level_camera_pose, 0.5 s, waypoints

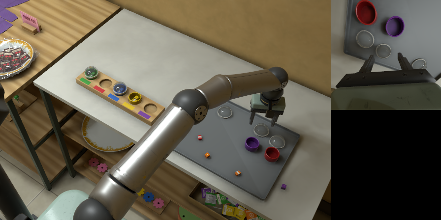R 362 1118 871, 0 100 -1, -99 0 11, 68. Base. Camera 1181, 1 77 64, 100 -1 0
R591780468500600499401500511068 B500500500

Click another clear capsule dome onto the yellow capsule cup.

R593781467500600500400500509068
